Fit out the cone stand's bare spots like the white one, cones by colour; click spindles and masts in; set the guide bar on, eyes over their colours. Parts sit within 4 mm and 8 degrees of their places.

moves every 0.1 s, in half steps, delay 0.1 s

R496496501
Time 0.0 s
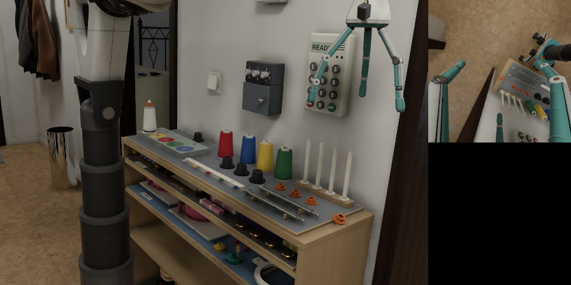C516 R580531454500600500444500583175t500404700i583548700m417548700e515472390

hold
Re499510499
Re500520500
R497496500e503532503
Re506540503
Re507546504
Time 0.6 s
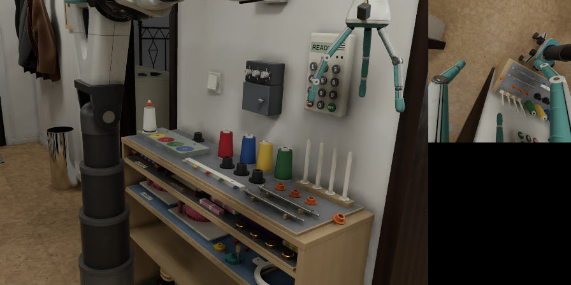C516 R580531454500600500443500582175t500404700i583548700m417548700e516476391

Re507548504
Re508546506
R497498503e507538504
R497498503e506528503
Re500518503
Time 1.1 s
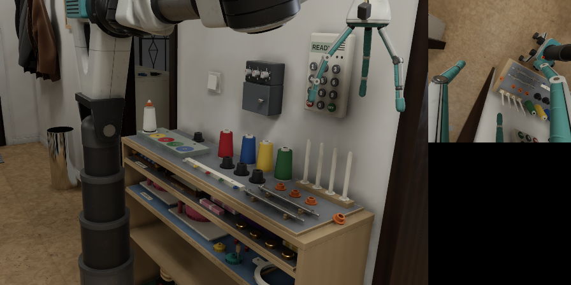C516 R580531454500600500443500582175t500404700i583548700m417548700e518485392

hold
hold
hold
hold
B498501502
B489506512
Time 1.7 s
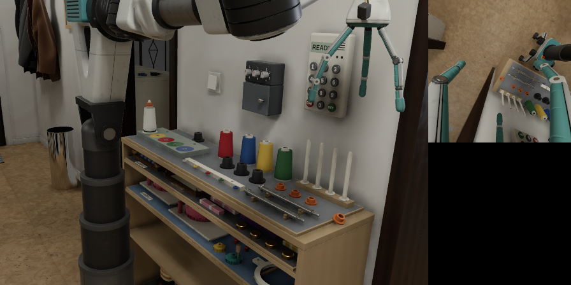C516 R580531454500600500443500582175t500404700i583548700m417548700e518486392

B476513526
B463520540
B454525549
B449527554
B450526553
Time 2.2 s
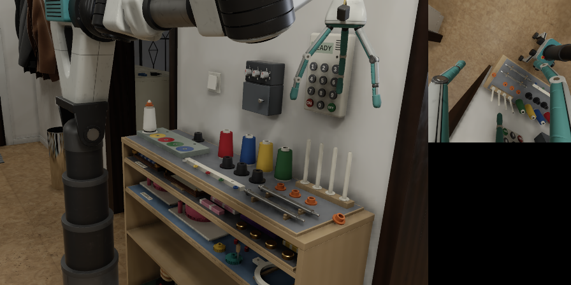C516 R567531471500600500434500575175t500404700i583548700m417548700e513486404

B456522548
B466517537
B479510523
hold
hold
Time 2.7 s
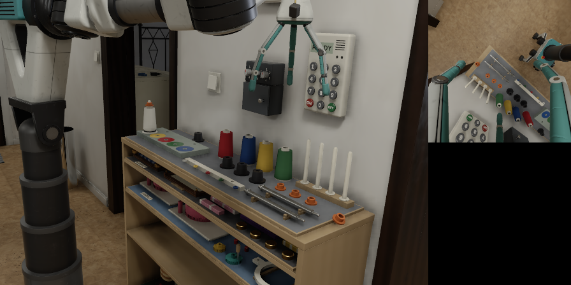C516 R549530488500600500424500565175t500404700i583548700m417548700e507486411

hold
hold
hold
hold
hold
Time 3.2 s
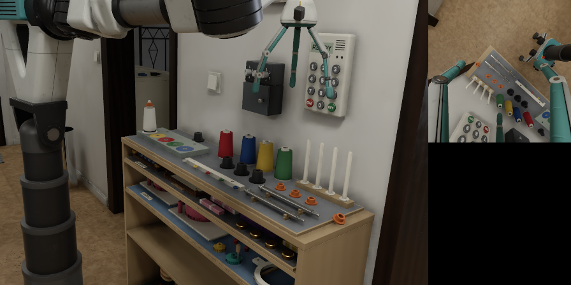C516 R551531486500600500424500565175t500404700i583548700m417548700e507486411

hold
hold
hold
R504504501t500501500i499499500m501499500
R514512506t500507500i494497500m506497500
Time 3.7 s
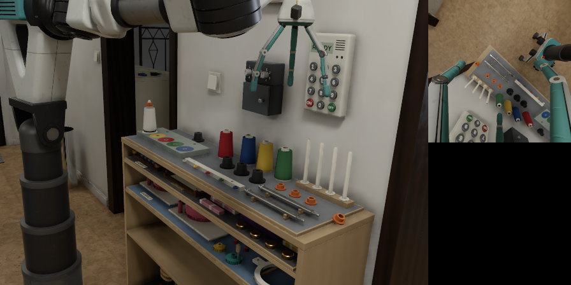C516 R551531487500600500424500565175t500404700i583548700m417548700e507486411

R531526512500498497500t500512500i490494500m510494500
R551540518503494494500t500511500i490495500m510495500
R573556524506486489500t500511500i491495500m509495500
R589568528507480485500t500511500i490495500m509495500
R599576530509476480500t500511500i491494500m509494500
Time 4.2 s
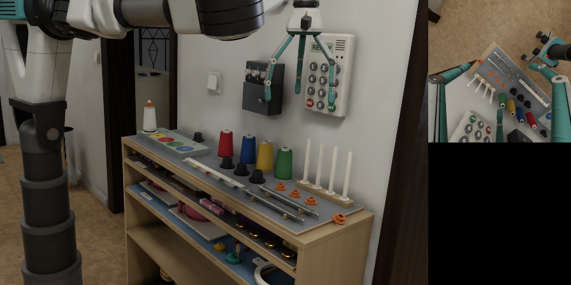C516 R560539490503600502421501562148t500420700i569540700m431540700e510488415

R601578533510474479500t500511500i491494500m509494500
R603578531512474478500t500511500i491494500m509494500
R603578531512474478500t500511500i490495500m510495500
R596574530510476479500t500511500i490495500m510495500
R584570527509480480500t500511500i490495500m510495500
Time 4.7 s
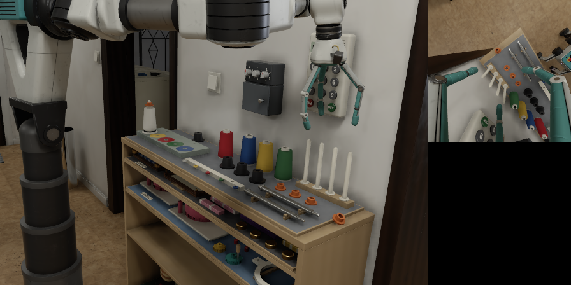C516 R583555498515598511412508547112t500439700i554531700m446531700e513493420

R565562524506486486500t500511500i490494500m510494500
R544556516t500502500i498499500m502499500
R525542512t500512499i485491499m515491499
R511530506t500502500i498499500m502499500
R503516503t500503500i497498500m503498500
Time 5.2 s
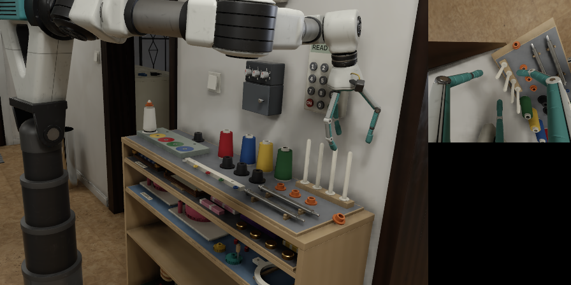C516 R595567502520597515409513540079t500454699i539523699m461523699e516496424

R499506501501500499500
hold
hold
hold
hold
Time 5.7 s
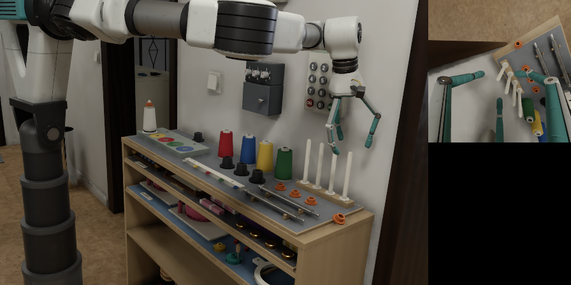C516 R595569502521597516409513541081t500453700i540523700m459523700e516497424

hold
R493494501
R493492501
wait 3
R497498500
R497504500t500506500i495497500m505497500
R500514500t500512500i490494500m510494500
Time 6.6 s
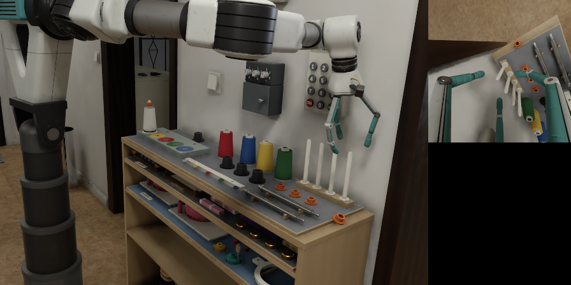C516 R595569502521597516409513541081t500453700i540523700m459523700e516496424

R504530501t500512500i490494500m510494500
R508544503t500512500i489494500m511494500
R510550504t500512500i489494500m511494500
R508544506t500513500i489494500m511494500
R504534504t500513500i489493500m511494500
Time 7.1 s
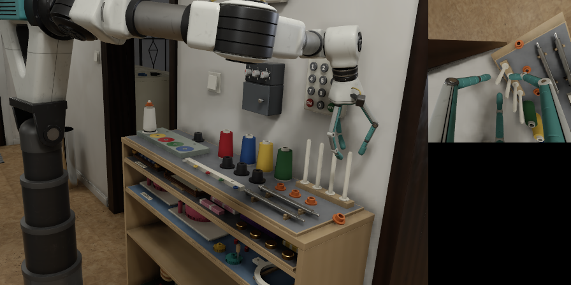C516 R597576503520597515409513541042t500473700i524514700m476514700e517499426

R501522504t500513500i489493500m511494500
Rt500502500i494496500m506496500
Rt500506498i493496497m507496497
Rt500503500i498499500m502499500
Rt500502499i497499499m503498499
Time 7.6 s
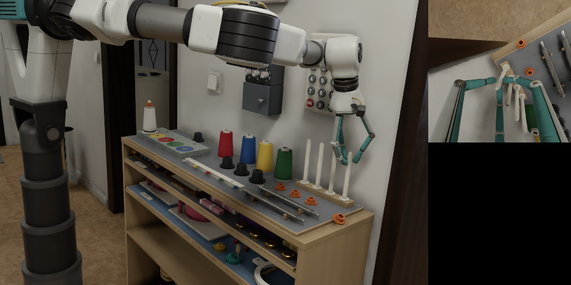C516 R598580504521597516409513541013t500486699i511506698m489506698e517500427

Rt500504498i492495498m507496498
Rt500507497i489494496m511494496
Ri491495497m509495497
Rt500508498i490495497m510494497
Rt500509498i489493496m511493496
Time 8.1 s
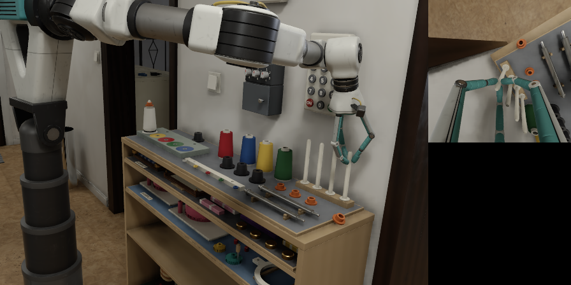C516 R598580504521597516409513541008t500489698i508505698m491505698e517500427

Ri488493495m512493495
R496494499t500509497m512492495
R496490499i487493495
R492478497t500510496m513492494
R487466496i487492494m513491494
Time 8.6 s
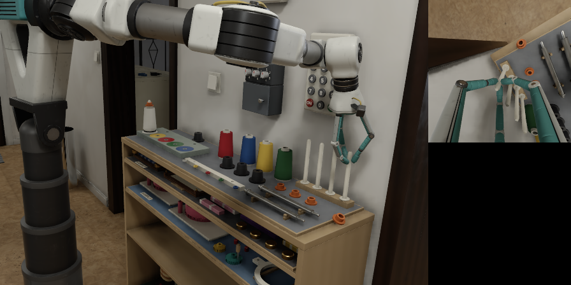C516 R598580503521597515409513541007t500489699i508505699m491505699e517500427

R475456494m514491494
R456452495
R431452498t500511496i486492494
R409454499m515490493
R391460511499500501500i485491494
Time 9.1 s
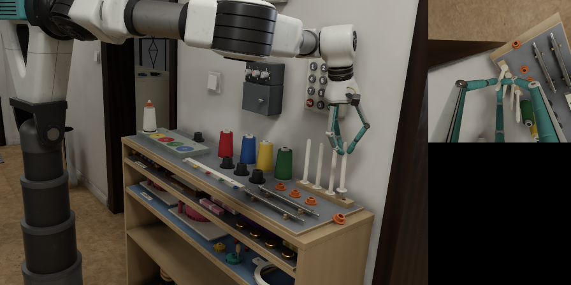C516 R590572502521597516410513541007t500489698i508505698m492505699e513495420

R379464528
R375468549t500512496i485491493m516489493
R376474568
R381478582i484490493
R387482593m516489492
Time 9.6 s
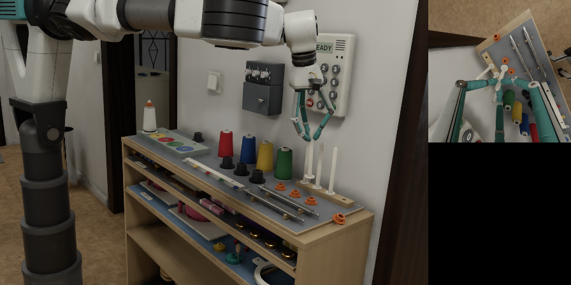C516 R566565510521597515410513541007t500489698i507505698m492505699e511493417

R391484600500500503500e533528554
R395486605e537532567
R398488607e540530578
R399490609499498501500e541534591
R402490612e540538601
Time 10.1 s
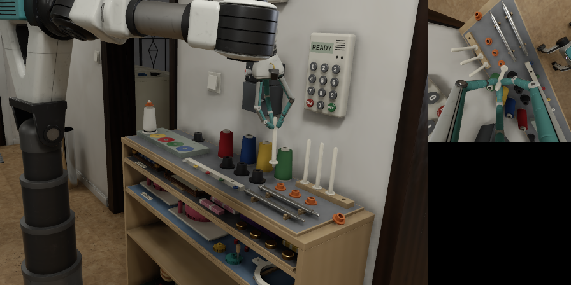C516 R545563531520597515410513541007t500489698i507504698m492505698e519499432

R402490612500500503500
R402490612500500503500
R404490610
R404490610
R404490610
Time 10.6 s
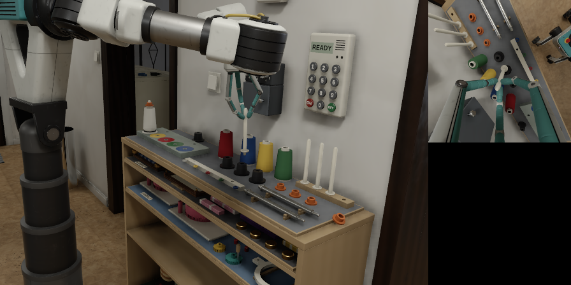C516 R525562553519597514409512540007t500489698i507504698m492505698e526508457

R402490612
R401490610499500501500
R402490612e492498636
R402492612m516488493e488480631
R404492610e481474630
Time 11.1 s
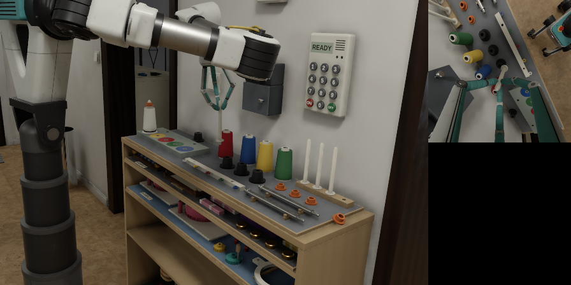C516 R506560576518598513409511540007t500489698i507504698m492505698e525510487

R402492609e476462627
R402492609e469466623
R404492610501500501500
R402494612
R402496612
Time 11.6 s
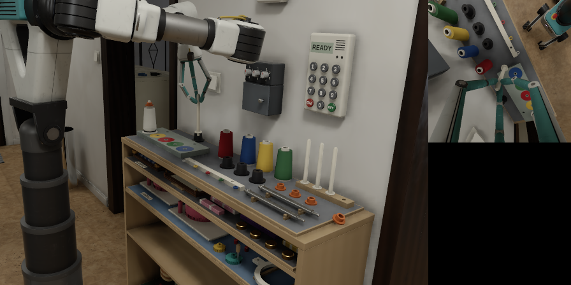C516 R487559599518598513409511540007t500489698i507504698m491505699e517504514

R402496612
R404496610501500501500
R404498610
R404502610
R404506610500498500500
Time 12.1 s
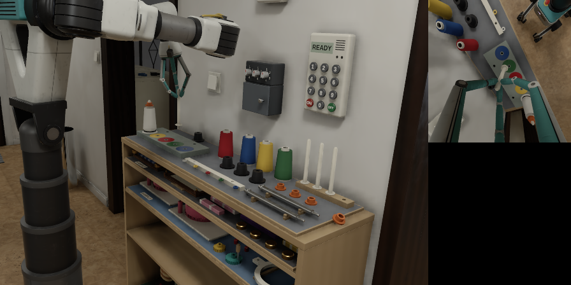C516 R467559622517598512409510540007t500489698i507504698m491505699e500504538

R404510610e394486595
R409516605
R418522594
R435534574
R454544550
